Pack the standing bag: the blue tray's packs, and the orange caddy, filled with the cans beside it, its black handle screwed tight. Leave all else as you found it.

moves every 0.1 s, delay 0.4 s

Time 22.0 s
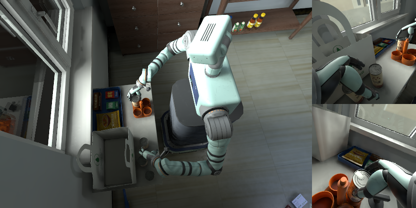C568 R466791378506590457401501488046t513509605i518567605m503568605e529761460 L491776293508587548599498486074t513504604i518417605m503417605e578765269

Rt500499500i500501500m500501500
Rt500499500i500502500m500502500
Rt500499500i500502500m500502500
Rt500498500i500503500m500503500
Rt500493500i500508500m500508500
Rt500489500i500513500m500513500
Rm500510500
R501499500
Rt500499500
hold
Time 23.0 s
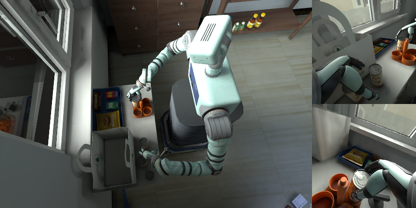C568 R466791378506590457401501488059t513503605i518574606m503575606e529761460 L491776293508587548599499486074t513504604i518417605m503417605e578765269

R500493501 L498498503499499500500
R500484504 L492498507499497500500
R500481508 L486498512498495501500
R500484513499501500500 L481497516497493502500
R501490524499502500500 L483496517497493501500e483509516
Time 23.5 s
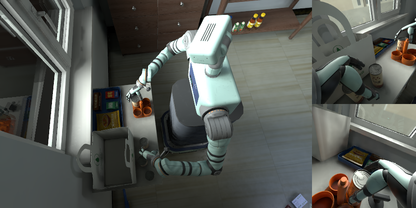C568 R466790378506590457401501488075t512495605i518583606m503583606e529761460 L491776293508588547599498486074t513504604i518417605m503417605e578765269

R502498537499502500500 L489496516498494501500
R503503546498503500500 L495499512498496501500
R505505551498504501500 L500504506
R507505552498504501500 L501505502
R509505551498504500500
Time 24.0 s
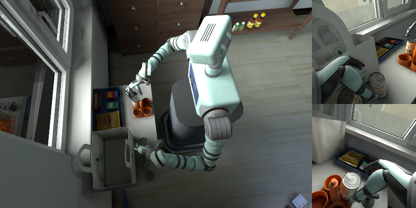C568 R465784392505589456400501491075t512496605i518583606m503583606e531756469 L482775302501590544600499498074t513504604i518417605m503417605e570769276

R510505550498504500500
R510505548498504500500
R509504542498503500500
R507504535499502500500
R505502526500502501500
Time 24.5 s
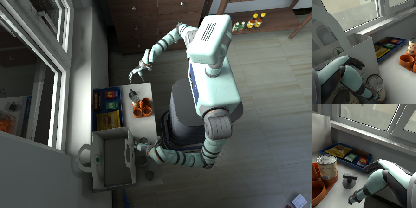C568 R469787417501588452400500498075t512496605i518583606m503583606e548741487 L482777303501590543600500499074t513504604i518417605m503417605e570770278

R503501518
R502500511
hold
R501498500
hold
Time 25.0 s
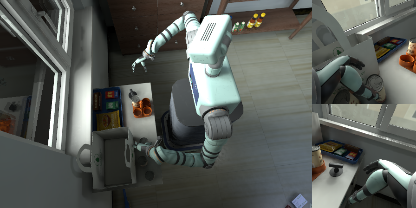C568 R472789435499587450400499502075t512496605i518583606m503583606e555728494 L481777303501590543600500499074t513504604i518417605m503417605e570770278

hold
hold
hold
R502498498 L502499499
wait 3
R501499499 L500509502
L500520504501500501500
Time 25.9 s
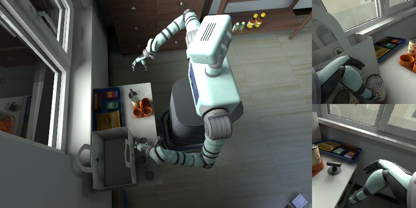C568 R472789436499587450400500502075t512496605i518583606m503583606e555727494 L482777302501590543600500499074t513504604i518417605m503417605e570770278

L501524506
L501524506
L501520504e505503514
L501513502
L501506501
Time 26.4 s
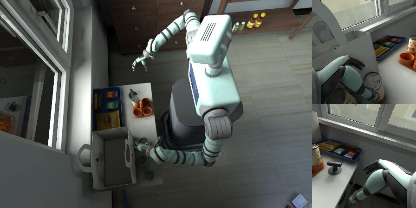C568 R472790436499587450400500502075t512496605i518583606m503583606e555727494 L481785304500590544600500499074t513504604i518417605m503417605e573771282

L501501500
hold
hold
Lt500493500i500505500m500505500
hold
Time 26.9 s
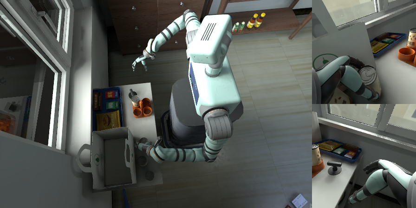C568 R472790436499587450400500502075t512496605i518583606m503583606e555727494 L481792306500590544600500499074t513504604i518417605m503417605e575772286

Lt500494500i500505500m500505500
Lt500494500i500504500m500505500
Lt500493500i500505500m500505500
Li500505500m500505500
Lt500495500i500505500m500505500
Lt499500500i500505500m500505500
Lt500501500i500505500m500505500
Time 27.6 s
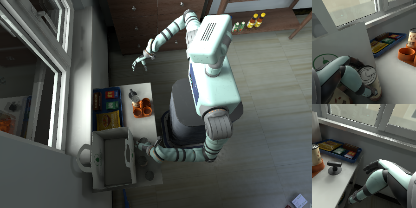C568 R472790436499587450400500502075t512496605i518583606m503583606e555727494 L481792306500590544600500499059t513495604i518424605m504424605e575772286

Li500499500m500505500
Li500499500m500502500
Lt500487499i500507499m500503499
Lt501475496i500516498m500506498
Lt502466492i499521496m500510497
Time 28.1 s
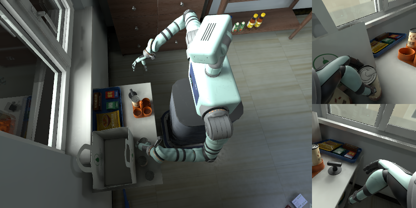C568 R472790436499587450400500502075t512496605i518583606m503583606e555727494 L481792306500590544600500499050t513494604i518430605m504432605e575772286

L501492500t502468493
L501482499t503467492i499522496m500513498
L501473499
L501468499
L502472508m501512497e489499496
L504483522e493503509
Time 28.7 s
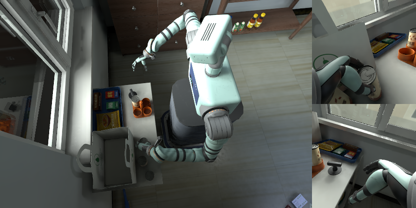C568 R472790436499587450400500502075t512496605i518583606m503583606e555727494 L482790306500590544600500499046t512490604i517432605m503432605e574772285

L506490536499501500500e496505518
L509492547498503501500e496505521
L511492552498505501500e495503512
L512492553498505501500e493502510
L513493552498505502500e489502508
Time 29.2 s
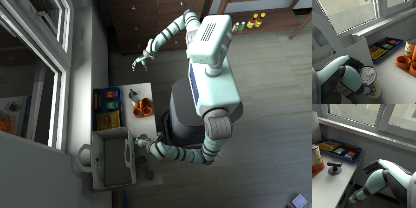C568 R472789436499587450400500502075t512496605i518583606m503583606e555727494 L482778312500590544600500499046t512491604i518433605m503433605e570772286

L514493553497506502500e484501504
L514494553497507502500e475499501
L513494553497507502500e467496500
L511495552496508502500e458494503
L508495553495509502500e451491509
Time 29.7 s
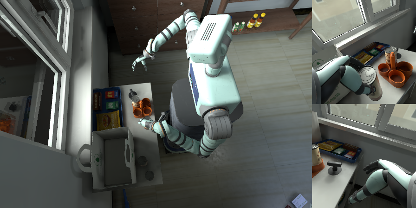C568 R472790436499587450400500502075t512496605i518583606m503583606e555728494 L488775341501592538600503491046t512491604i518433605m503433605e565774292

L502496552494510502500e444486514
L494496548494510503500e446483520
L487499539494510503500e458484521
L483504525495510502500e470486514
L485507511497507501500e481489503
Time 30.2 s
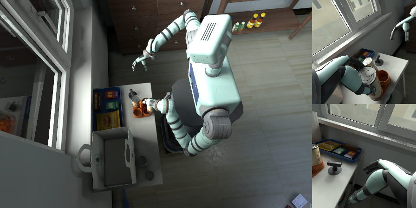C568 R472790436499587450400500502075t512496605i518583606m503583606e555727494 L493773371502596529597505476046t513491604i518433605m503433605e542770296

L491509500499503501500
L496507496500501501500
R501498499
hold
L500498499
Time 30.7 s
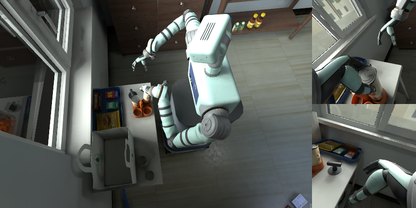C568 R472790436499587450400500502075t512496605i518583606m503583606e555727494 L486776386502598520592506461046t513491604i518433605m503433605e527763302

hold
L501500499499500501500
L502504499496500502500
L502506499496500502500
L502505500
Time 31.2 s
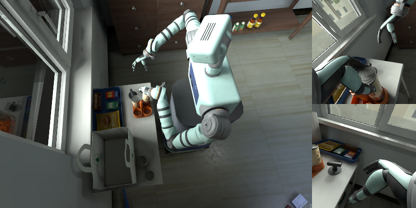C568 R472790436499587450400500502075t512496605i518583606m503583606e555727494 L485778385502598519592506460046t513491604i518433605m503433605e527763301

L502503501
L503500502501500499500
L502499500503500498500
L499499496505500496500
L496500492509500494500
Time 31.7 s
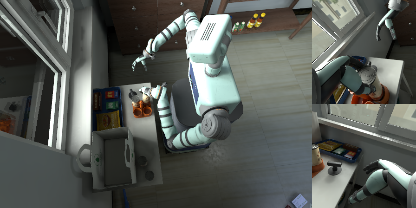C568 R472789436499587450400500502075t512496605i518583606m503583606e555727494 L486781385500599515591506460046t513491604i518433605m503433605e528764301

L492501487512500492500
L492504486512500492500
L494508489509500494500
L497511493506500496500
L499513497
